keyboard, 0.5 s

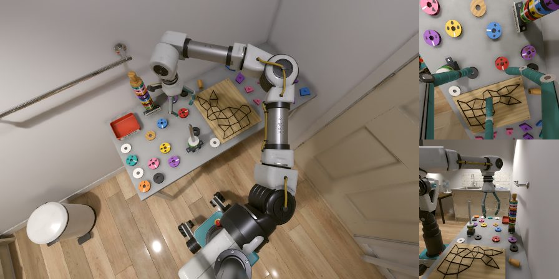R -135 776 461, 3 100 5, 28 -5 96, 78, tips 0 -45 199, 39 23 200, -39 23 199. Camera 1721, 0 93 36, 100 0 0

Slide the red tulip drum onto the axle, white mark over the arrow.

> a10 f99 w28 k2 q1 j1
